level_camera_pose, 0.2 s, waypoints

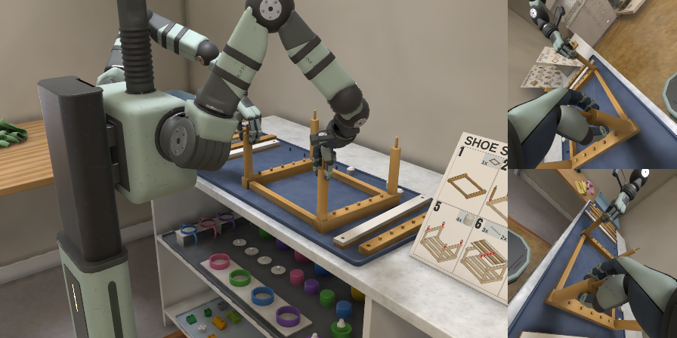R 154 475 1133, -1 100 0, -31 0 95, 19, tips 12 23 104, 20 55 106, 5 55 105, -8 34 50. L -28 476 1402, 0 100 1, -69 -1 72, 29, tips 13 -19 104, 20 -60 105, 5 -60 105, -8 -35 51. Base. Camera 634, -1 38 93, 100 2 0
R539619533499600500469500595019t500500500i500500500m500500500r500500500 L493619601500600501431499572029t500500500i500500500m500500500r500500500 B500500500

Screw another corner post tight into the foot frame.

R539619533499600500513500599005t503511497i498492497m500496499r500501498 L493619600500600501406500535029t500501501i500501500r500501503
